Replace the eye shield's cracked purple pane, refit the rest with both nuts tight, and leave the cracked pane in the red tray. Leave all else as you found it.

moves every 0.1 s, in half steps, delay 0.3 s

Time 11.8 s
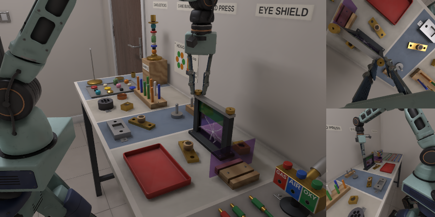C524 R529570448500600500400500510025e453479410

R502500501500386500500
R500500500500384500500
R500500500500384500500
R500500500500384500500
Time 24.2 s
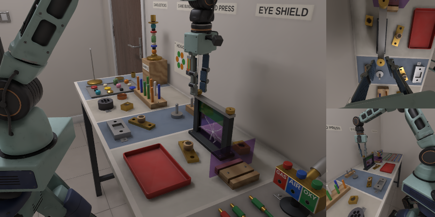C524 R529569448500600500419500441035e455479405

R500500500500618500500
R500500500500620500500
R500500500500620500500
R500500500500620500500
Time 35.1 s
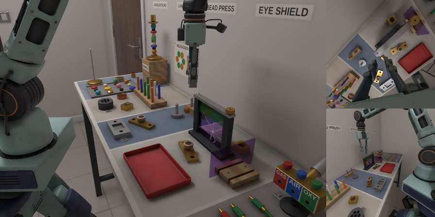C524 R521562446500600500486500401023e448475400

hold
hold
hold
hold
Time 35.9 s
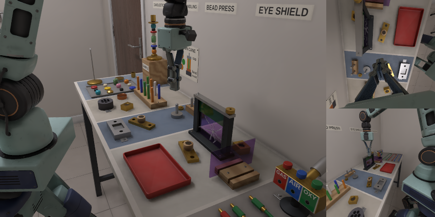C524 R508564442500600500430500429000e435469401

R499504520497528497500
R500508538495552493500
R500512554493574489500
R500514567493588487500
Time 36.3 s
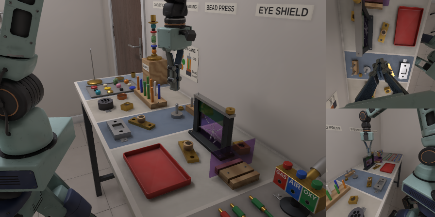C524 R508565443500600500427500431000e435469401

R500514570494594485500
R500514570497596482500
R502514571498598477500
R501514572499598476500
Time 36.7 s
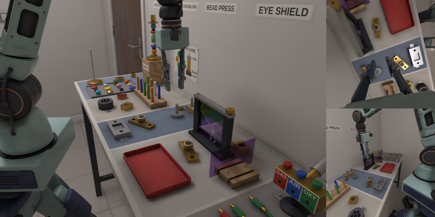C524 R508567454506600494403504475037e438471407

R501516572502596476500
R501514572504596473500
R500514570505596468500
R499514571508596465500
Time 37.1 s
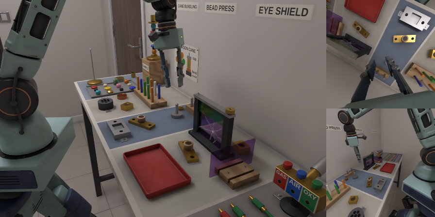C524 R509570469513598484413519545037e442475420

R501516572509594464500
R502516571512592463500
R503518569513590462500
R504526565514588460500
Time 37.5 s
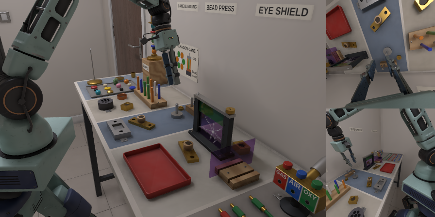C524 R509573485520595475469530590037e443482436

R506538559514586457500
R513554541513572462500
R517564524511554470500
R520566504509532482500
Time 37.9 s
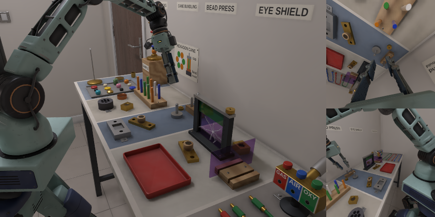C524 R510577500526590467541521589037e442494453

R522562489505514491500
R517550483503506497500
R511536486
R506518492
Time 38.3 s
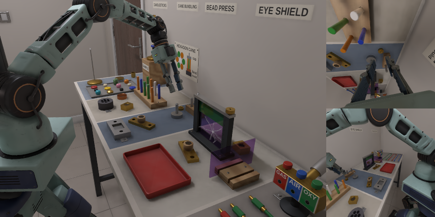C524 R513590506531587461576502564037e442507464

R501504498501498498500
hold
hold
hold
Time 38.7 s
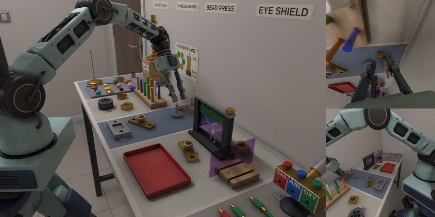C524 R516598503531587461578500562037e444509464

hold
R501504498
R503508500
R503512500
R503510500
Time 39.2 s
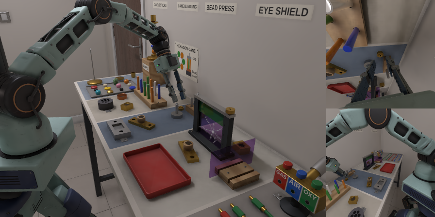C524 R516598503532587461578500563037e444508464

R501510498
R501512498
R501512498
R501510498
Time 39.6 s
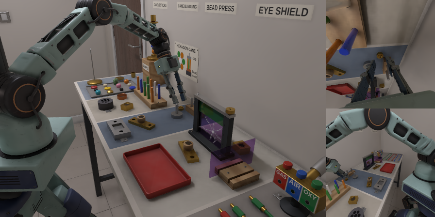C524 R516600503532587461578500563037e444509464

R503510500
R503512500
R503512500
R501510498
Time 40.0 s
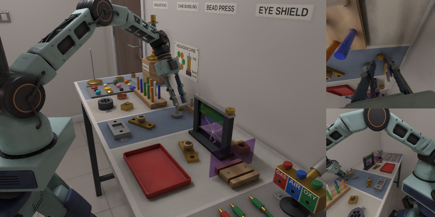C524 R516602502532587461578500563037e445510465

R503508497
R503510497
R501510498
R500508500
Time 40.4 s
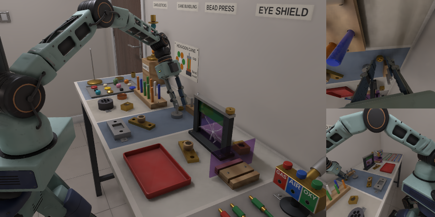C524 R517605502532587461578500563037e445511465

R500508500
R500508500
R500506500
R500500500
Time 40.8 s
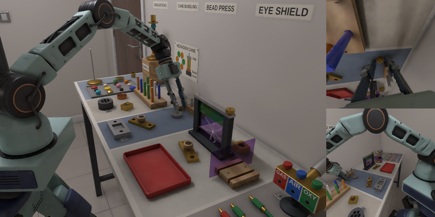C524 R517607502532587461578500563037e445512466

hold
hold
hold
hold
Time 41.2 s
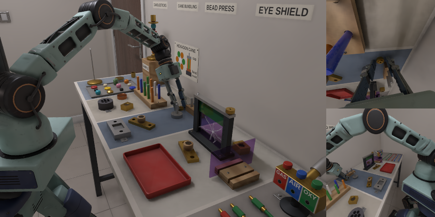C524 R517607502531587461578500563037e445512466

hold
hold
R500500500500500500463
hold
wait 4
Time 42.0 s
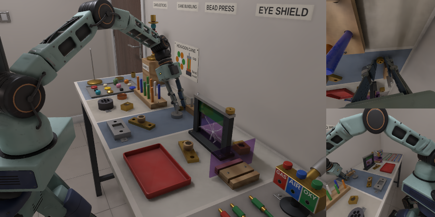C524 R517607502532587461578500563026e445512466

R500498500
R499486502
R497472503
R496458505
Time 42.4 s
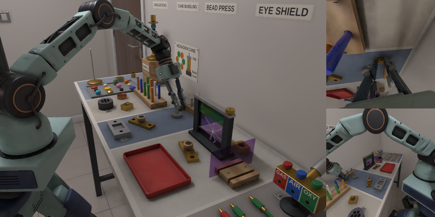C524 R517607502532587461578500563025e445512466

R495444503503500503500
R495422496511502509500
R494412479523504513500
R487436449536510516500
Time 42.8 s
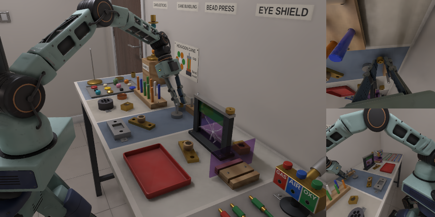C524 R517602502532587461578500563025e445510465

R476474419544518515500
R471500405549520516500
R468508400549522519500
R469510398546522522500
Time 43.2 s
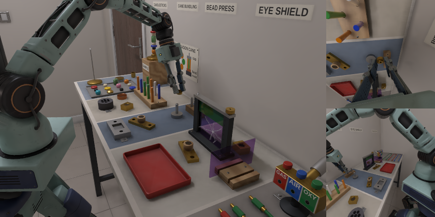C524 R515586497523594476580496560025e444494451

R471514396545522524500
R471514396545520524500
R471514396545520526500
R471512402544518528500
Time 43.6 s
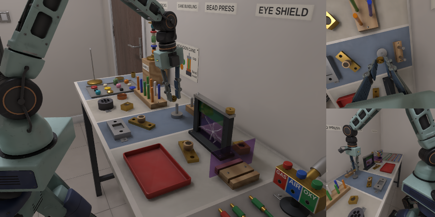C524 R508587476510599509589487543025e440475424

R474516412544516528500
R480524430547512525500
R486532450548508521500
R494538472547504515500
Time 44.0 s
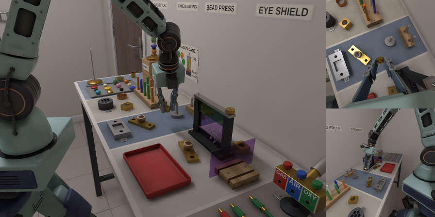C524 R502590454497591542597492525025e440471405

R499542486545500511500
R501542493538500507500
R501538496527500504500
R498532499513500503500
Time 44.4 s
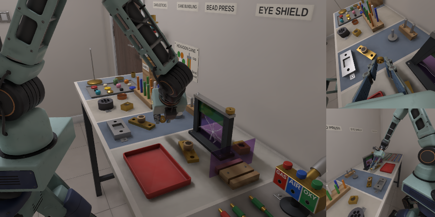C524 R498597443488569571599500517025e454478391

R499526502
R499514502
R500504500
hold
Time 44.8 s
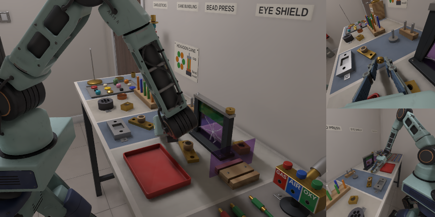C524 R498605442485552584599500517025e468491381

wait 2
R500502500
R500504500
R500508500
R500510500
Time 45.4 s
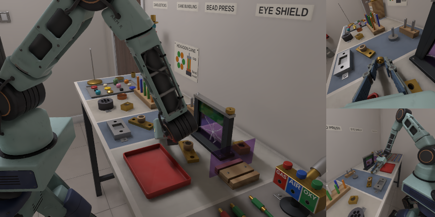C524 R498607442485552584599500517025e469492381

R500510500
R500508500
R500500500
hold
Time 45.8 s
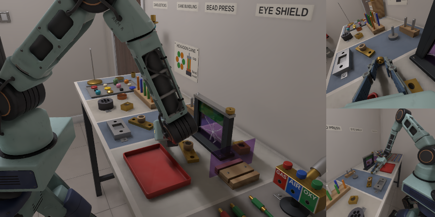C524 R498608442485552584599500517025e470493381

hold
hold
hold
hold
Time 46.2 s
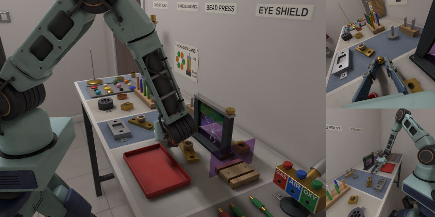C524 R499608442485552584599500517025e470493381

hold
R500500500501500498512
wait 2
R500500500
R500498500499500502504
R500492503493500499500
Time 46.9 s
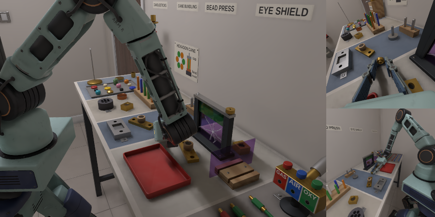C524 R499608442486552584599500517032e470493380

R499482504487500497500
R498470506475500495500
R499466507464500494500
R498472512457500493500
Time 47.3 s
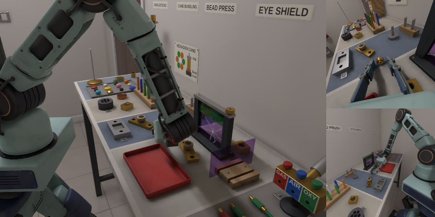C524 R499608442486554583599500517042e469492381

R498482512452500492500
R497490510449500490500
R497496510449500490500
R498500512448500491500
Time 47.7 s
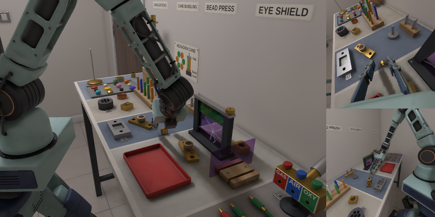C524 R498601444488573568599500517042e455479393

R501500511448500491500
R500500510449500490500
R497502510448500491500
R497504510448500491500
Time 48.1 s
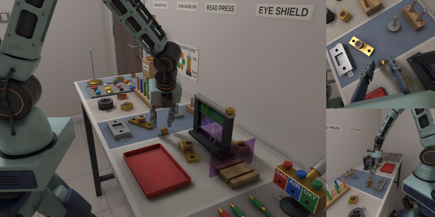C524 R497600446494593536599500517042e442472406

R500504510448500491500
R498502509449502490500
R498502509449502490500
R498502509448500491500
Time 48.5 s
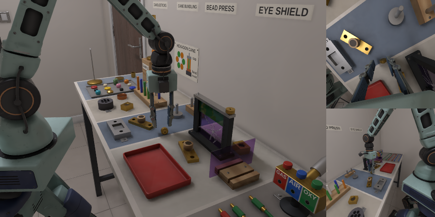C524 R497600448500600498598500517042e438473420

R498502509446500490500
R498500509452500489500
R498500509456500490500
R498500506467500494500
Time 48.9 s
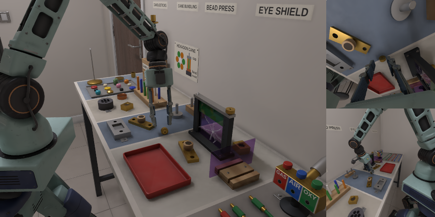C524 R497600450507592461599500517042e437481438

R499500504478500495500
hold
R500502500497500500500
hold
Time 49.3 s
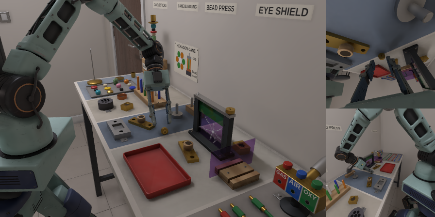C524 R497600452512574434599499517042e437493455

hold
hold
R504506498
R508514496
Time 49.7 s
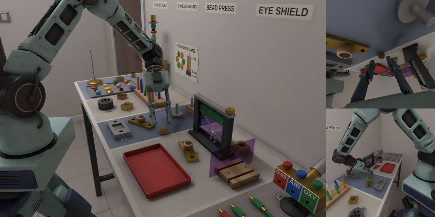C524 R497600452512571431599499517042e437495457

R509518495
R508518496
R505516497
R503516497
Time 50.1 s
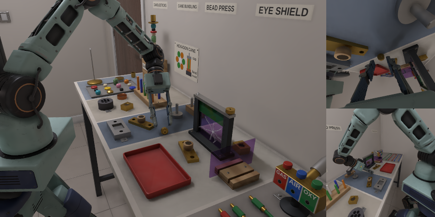C524 R498602452512571431599499517042e438496457

R501516496
R500514497500500500460
R500508497500500500460
R500502500500500500460
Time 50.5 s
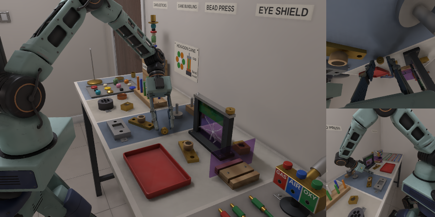C524 R499606451512571431599499517042e439498459

hold
hold
hold
R500496500
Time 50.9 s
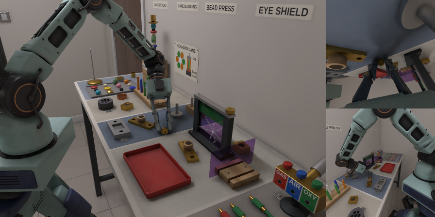C524 R499607451512571431599499517026e440499459

R500486500
R500474497502500501500
R501474496515500504500
R502480491529500505500
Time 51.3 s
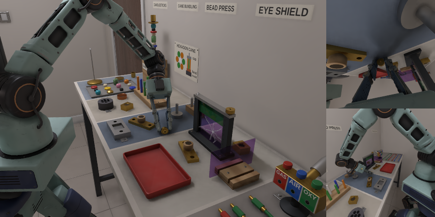C524 R499607451512571431599499517025e440499459

R503488487541500507500
R503496484548500511500
R503500484551500510500
R501500486552500509500
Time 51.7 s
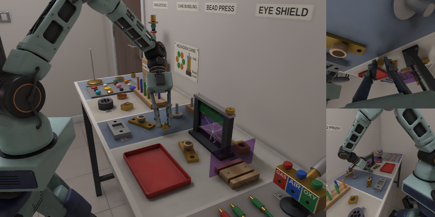C524 R499602450510581442599500517025e439491452

R501498486552500509500
R503498484552502512500
R503498484552500512500
R504498485551500510500
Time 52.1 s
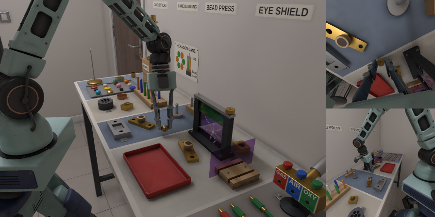C524 R499602446505597476599500517025e439478432

R503498484551500510500
R503500484551500510500
R503500484551500510500
R501500486552500512500
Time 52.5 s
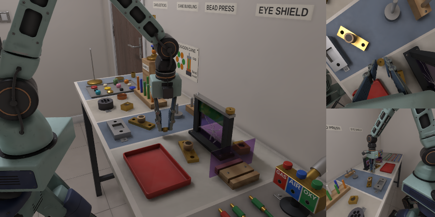C524 R500602443497599515599500517025e441473414

R503500487552500509500
R503502487548500508500
R502508488536498506500
R502514494525498505500
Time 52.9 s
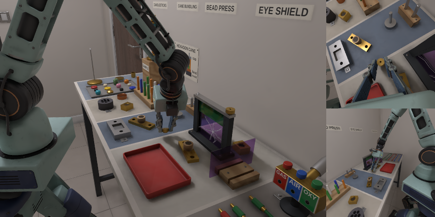C524 R501601440491586551599501516025e448475399

R500520500512500502500
R498522499
R498514499
hold
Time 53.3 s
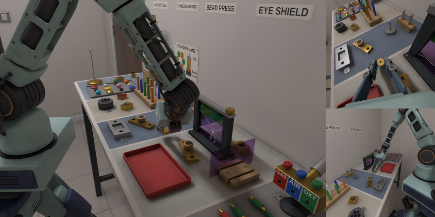C524 R501604438488571570599500517025e459482388

hold
hold
hold
hold
R500504500
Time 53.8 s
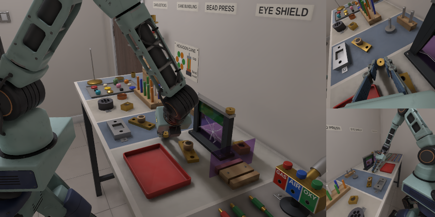C524 R501606438488571570599500517025e461484387

R500506500
R500508500
R500506500
R501506498
R500500500
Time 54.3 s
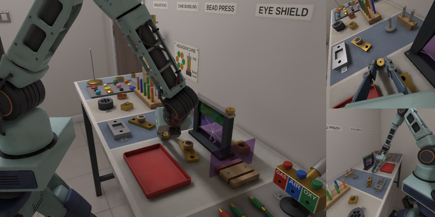C524 R501607438488571570599500517025e461484387

hold
hold
hold
hold
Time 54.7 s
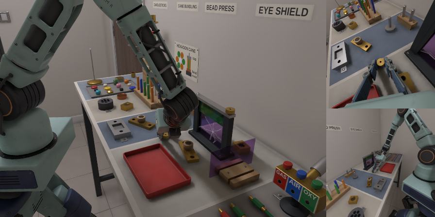C524 R501607438488571570599500517025e462485387

hold
R500500500500500500516
hold
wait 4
R500494500
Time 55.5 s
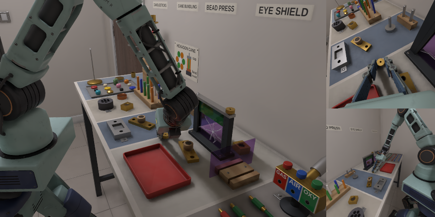C524 R501607438488571570599500517031e462485387

R500480500
R500458500497502503500
R501424498490512510500
R501396498481524518500
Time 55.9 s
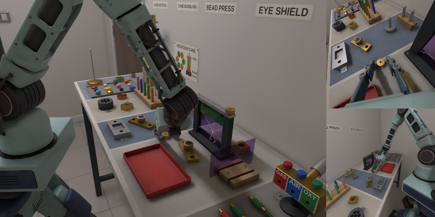C524 R501606438488571570599500517042e461484387

R500382500471536526500
R501380498465544531500
R511378493462552531500
R525390485462556528500
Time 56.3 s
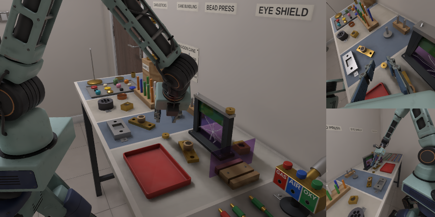C524 R501588437490576564599511503042e449475392

R554416469461562525500
R582450453461564523500
R602480444463562517500
R612498438464560512500
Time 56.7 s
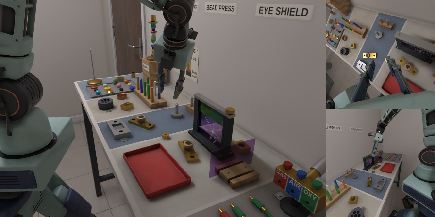C524 R505564435493590543588526460042e430467398

R611504436468560508500
R610508437469558503500
R601514442472552500500
R583524454476544498500
